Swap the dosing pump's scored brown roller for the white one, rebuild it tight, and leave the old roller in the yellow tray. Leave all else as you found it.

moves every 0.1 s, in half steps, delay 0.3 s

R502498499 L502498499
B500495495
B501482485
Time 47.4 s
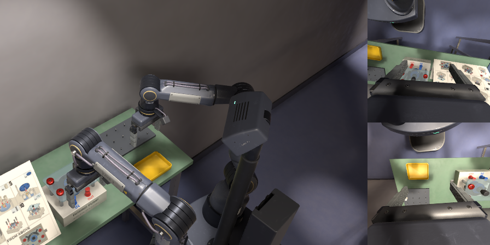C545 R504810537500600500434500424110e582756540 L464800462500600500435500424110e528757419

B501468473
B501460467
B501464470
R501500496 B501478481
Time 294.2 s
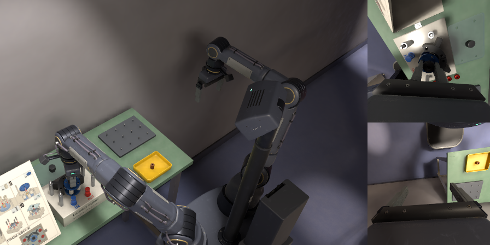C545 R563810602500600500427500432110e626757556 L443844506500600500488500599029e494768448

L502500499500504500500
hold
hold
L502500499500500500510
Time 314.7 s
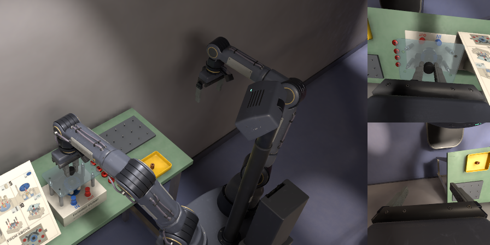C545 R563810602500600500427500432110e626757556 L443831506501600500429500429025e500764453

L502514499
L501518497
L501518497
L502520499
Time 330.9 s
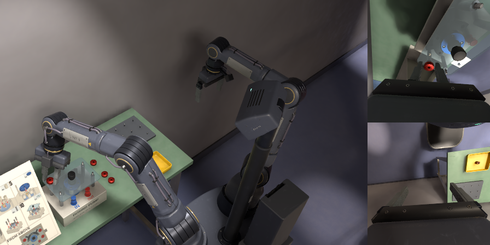C545 R563810602500600500427500432110e627757556 L425837499497595470599500488033e495767480

L501498497
hold
hold
hold
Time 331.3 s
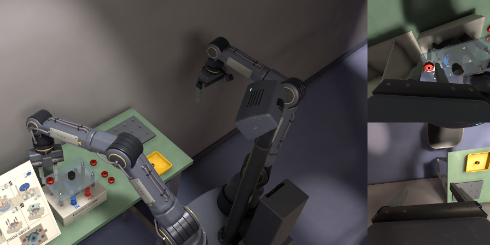C545 R563810602500600500427500432110e627757556 L425837499512595471593500537033e490772485

L500500500501510502500
L500500500501552502500
L500500500501596502500
L499500498500614500500
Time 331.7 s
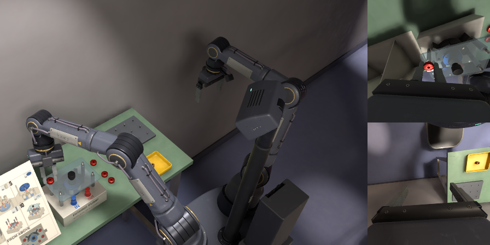C545 R563810602500600500427500432110e627757556 L426837499511595471594500535025e490772485

L499500498500616500500
L499500498502616499500
L499500498502618499500
L499500498500616500500
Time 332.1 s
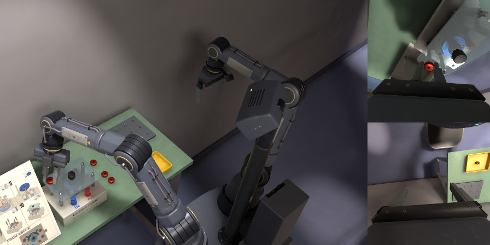C545 R563810602500600500427500432110e627757556 L425837499487595471591500459025e498764476

L500500500500616500500
L500500500500610500500
L500500500500608500500
L500500500500602500500
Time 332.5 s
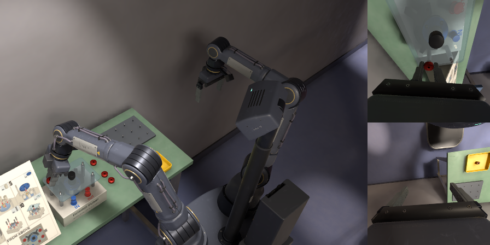C545 R563810602500600500427500432110e626757556 L425837499470595492526500403025e505760461

L500500500500602500500e495508466
L500498500500576500500
L499498498501536502500
hold
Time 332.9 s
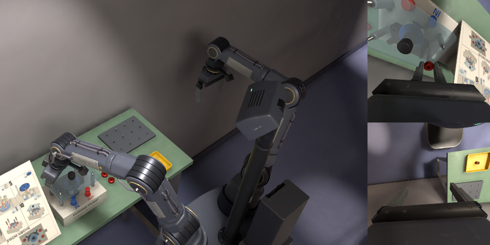C545 R563810602500600500427500432110e626757556 L425837499474595515450500414025e507760453

hold
L500498500500498500510
L500498500500498500507
hold
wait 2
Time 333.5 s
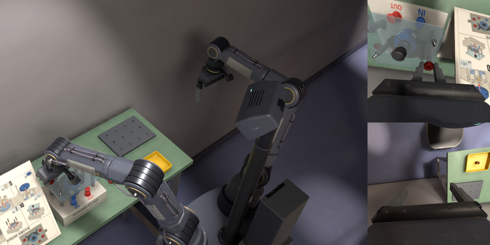C545 R563810602500600500427500432110e626757556 L425837499476595519436500423025e506761452

L503500497500472500500
L503500497500432500500e509494520
L502498499500406500500
L503498501500398500500
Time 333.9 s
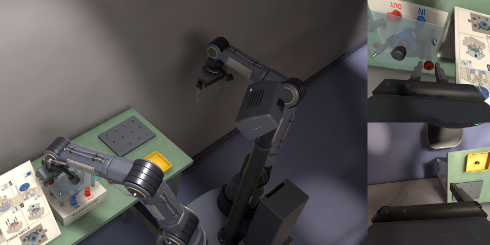C545 R563810602500600500427500432110e626757556 L425837499476595519439500421032e506761452

L501500497500392500500
L502498499500388500500
L502498499500386500500e476510567
L501498497500384500500
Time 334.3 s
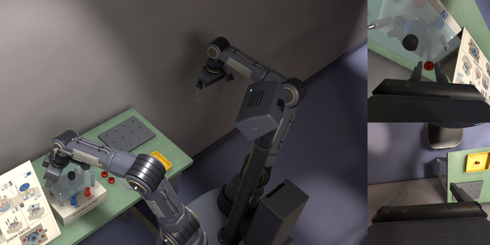C545 R563810602500600500427500432110e626757556 L425837499469595499504500400032e506760459

L502498499500384500500
L501500497500382500500
L502500499500386500500
L502498499500384500500
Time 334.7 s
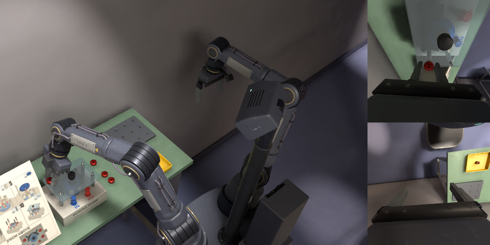C545 R563810602500600500427500432110e627757556 L425837499481595476579500439032e500764474

L501498497500396500468
L501500497500440500500
hold
hold
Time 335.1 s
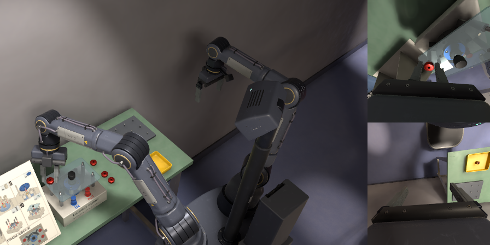C545 R563810602500600500427500432110e627757556 L425837499507595470598500521032e491771485

hold
hold
L499498498498512501500
L499498498501552502500
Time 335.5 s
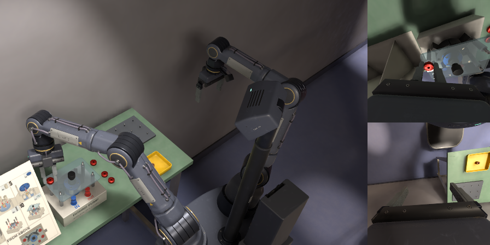C545 R563810602500600500427500432110e627757556 L426837499512595472593499537025e490772486

L499498498501594502500
L499498498501614502500
L499498498500616500500
L499498498500616500500
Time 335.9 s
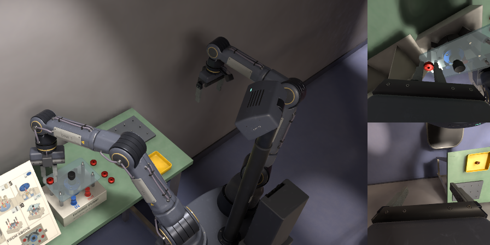C545 R563810602500600500427500432110e627757556 L426837499500595469600500500025e495768482

L499498498500614500500
L499500498500612500500
L499498498500614500500
L499498498500610500500
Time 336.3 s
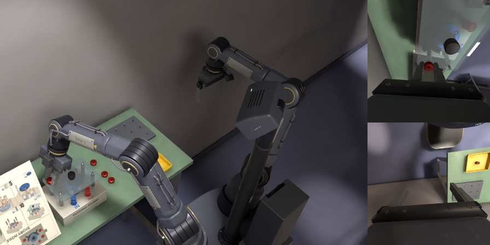C545 R563810602500600500427500432110e626757556 L425837499476595480564500423025e503762469

L499498498500608500500
L499498498500604500500
L499498498500600500500e493506467
L499498498501572502500
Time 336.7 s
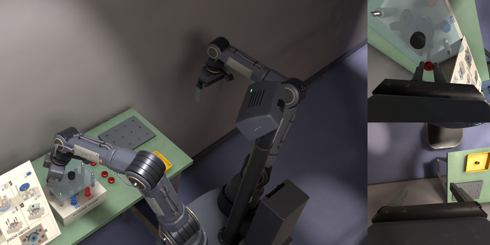C545 R563810602500600500427500432110e626757556 L425837499470595504484500401025e507760457

L499498498503532501500
L500498500500506500500
hold
L500498500500498500510
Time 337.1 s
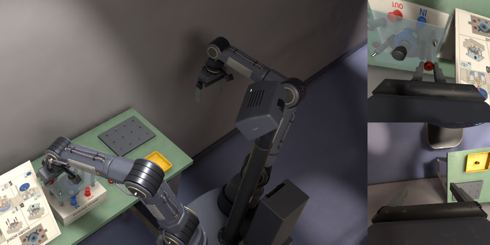C545 R563810602500600500427500432110e626757556 L425837499476595519437500423025e506761452

L499498498500498500508
hold
hold
hold
hold
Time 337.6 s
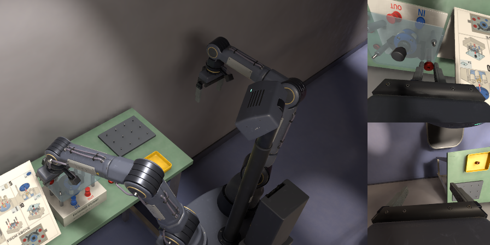C545 R563810602500600500427500432110e626757556 L425837499476595519436500423025e506761452

hold
hold
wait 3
L504498501500474500500
L502500499500432500500e508494516
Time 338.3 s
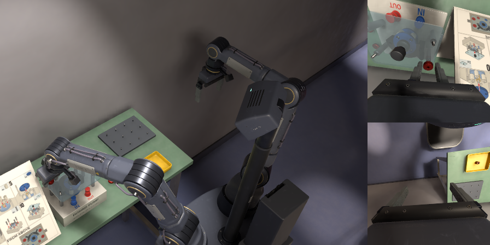C545 R563810602500600500427500432110e626757556 L425837499476595519437500423033e506761452

L502498499500406500500
L503498501500398500500
L501500497500394500500
L501500497500388500500
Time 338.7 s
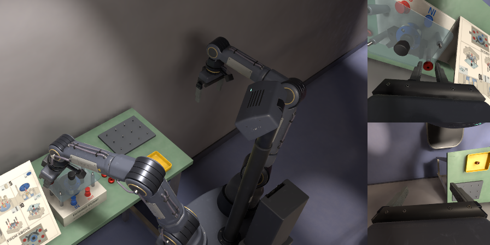C545 R563810602500600500427500432110e626757556 L425837499470595507475500403033e507760455

L502498499500386500500
L502498499500386500500
L502498499500384500500
L501498497500384500500
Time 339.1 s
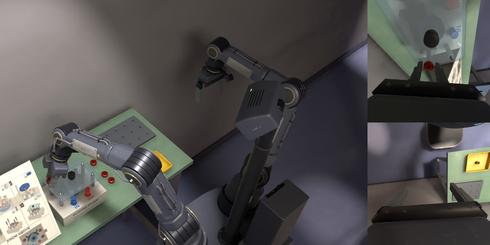C545 R563810602500600500427500432110e627757556 L425837499475595483554499416033e502762465

L501500497498384501500
L502500499498384501500
L502498499500396500468
L502498499501438502500
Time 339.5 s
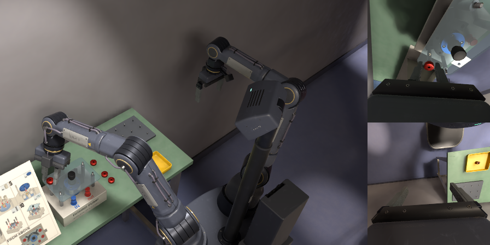C545 R563810602500600500427500432110e627757556 L425837499497595469599499489033e495767479

hold
L499500498501498502500
L499500498500512500500
L499500498500554500500
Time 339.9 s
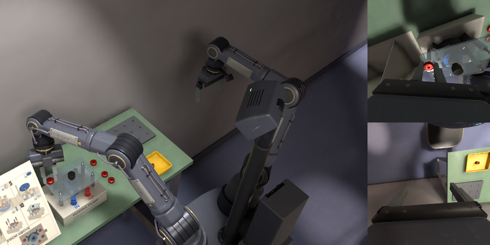C545 R563810602500600500427500432110e627757556 L426837499512595471593500537025e490772484

L499500498501596502500
L499500498501614502500
L499500498500614500500
L499500498502616499500
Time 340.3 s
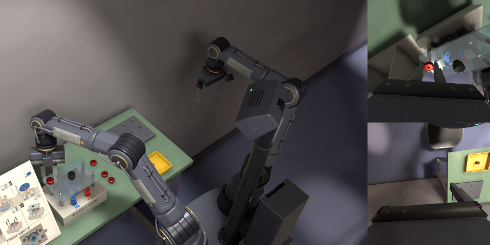C545 R563810602500600500427500432110e627757556 L426837499500595469600500500025e494768481

L499500498502618499500
L499500498500616500500
L499500498500616500500
L499500498500610500500
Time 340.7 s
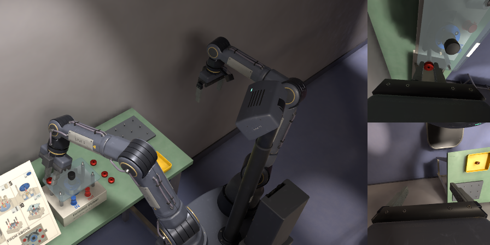C545 R563810602500600500427500432110e626757556 L425837499476595480564500423025e502762468

L499500498500608500500
L499500498500606500500
L499500498501602502500e495506468
L499500498501574502500
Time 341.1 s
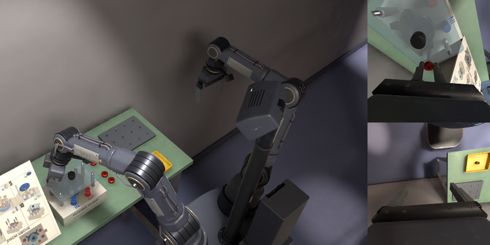C545 R563810602500600500427500432110e626757556 L425837499470595504485500401025e507760456

hold
L499498498500506500500
hold
L499498498500500500510
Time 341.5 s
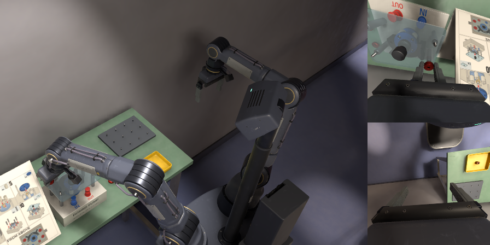C545 R563810602500600500427500432110e626757556 L425837499476595519437500422025e506761452

L499498498500500500508
L499498498500498500500
hold
hold
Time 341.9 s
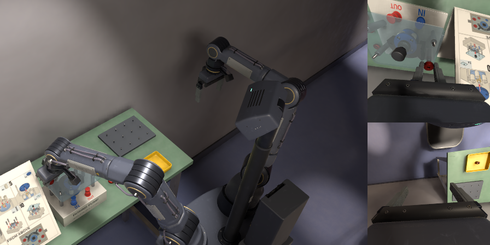C545 R563810602500600500427500432110e626757556 L425837499476595520436500423026e506761452

L503500501500472500500
L502500499500432500500e508494518
L504498499500408500500
L504498501500396500500
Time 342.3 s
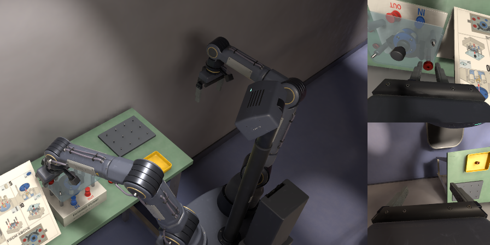C545 R563810602500600500427500432110e626757556 L425837499476595519439500421033e506761452

L501500497500392500500
L499498498500388500500e480506558
L501498497500386500500
L502498499500384500500
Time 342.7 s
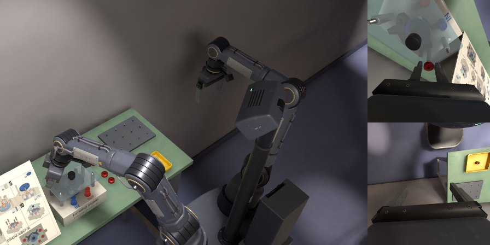C545 R563810602500600500427500432110e626757556 L425838499470595495514500401033e506760459

L502500499500382500500
L502500499500384500500
L501500497500384500500
L501498497500384500500
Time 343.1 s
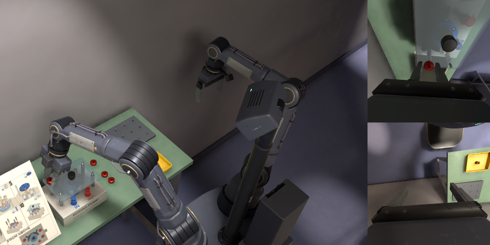C545 R563810602500600500427500432110e627757556 L425837499481595476579500438033e501762470

L502498499500398500468
L502500499500438500500
L502500499500480500500
hold
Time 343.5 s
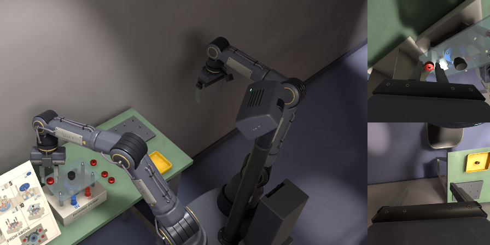C545 R563810602500600500427500432110e627757556 L425837499509595470596500529033e491771485

hold
hold
L499498498501512502500
L499498498501554502500
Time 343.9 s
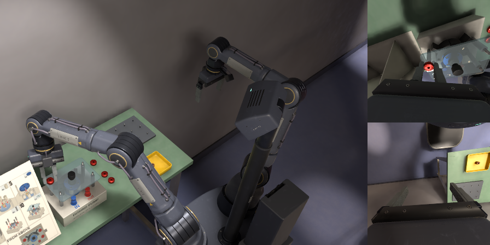C545 R563810602500600500427500432110e627757556 L426838499512595471593499538025e490772486

L499498498501596502500
L499498498501614502500
L499500498500616500500
L499500498500616500500
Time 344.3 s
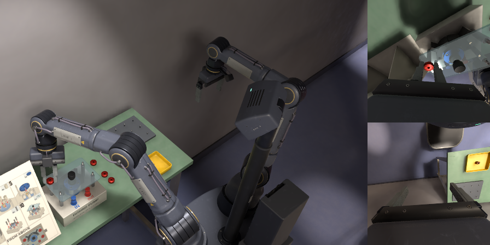C545 R563810602500600500427500432110e627757556 L426837499500595469600500500025e494768482

L499500498500614500500
L499500498502616499500
L499500498502614499500
L499500498500610500500
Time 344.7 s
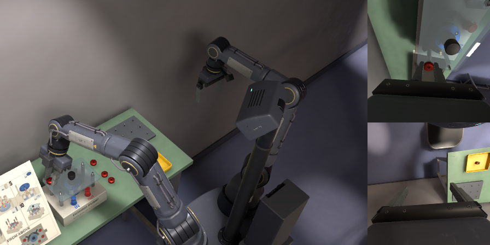C545 R563810602500600500427500432110e626757556 L426837499476595480564500423025e502762469

L499500498500606500500
L499498498500604500500
L499498498501602502500e495506466
L499498498501574502500
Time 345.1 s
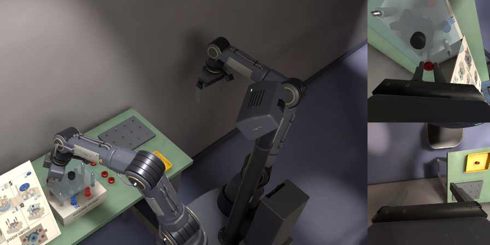C545 R563810602500600500427500432110e626757556 L426838499470595504485500401025e507760457

L499498498501532502500
hold
hold
L499498498500498500510
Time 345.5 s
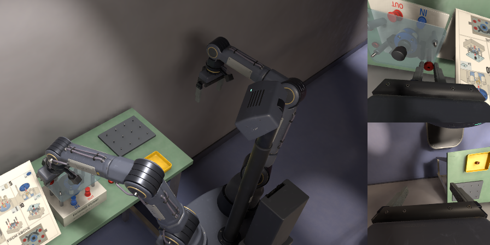C545 R563810602500600500427500432110e626757556 L426838499476595519437500423025e506761452

L499498498500498500507
hold
hold
hold
L502500499500474500500
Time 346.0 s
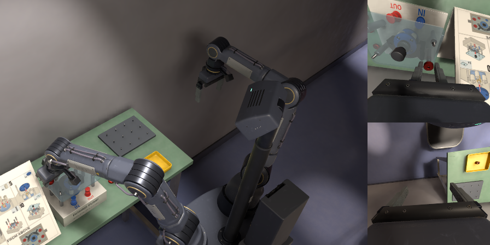C545 R563810602500600500427500432110e626757556 L425838499476595519437500423035e506761452

L502500499500432500500
L504498501500406500500e505496526
L502498499500398500500
L502498499500392500500
